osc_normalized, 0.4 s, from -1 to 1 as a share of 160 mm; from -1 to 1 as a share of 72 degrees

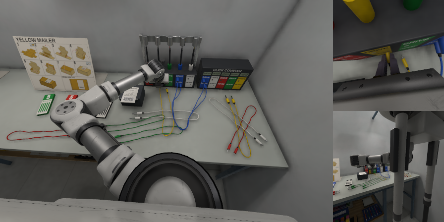R 838 81 42, 50 -1 -86, 0 -100 2, 10. Base. Head 4 54. Camera 243 5 583, 59 4 -81, 6 -100 0

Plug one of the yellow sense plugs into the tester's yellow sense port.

[0.002, -0.001, 0.000, 0.000, -0.002, 0.000, 0.55, -0.002, 0.000, 0.000, 0.000, 0.000]
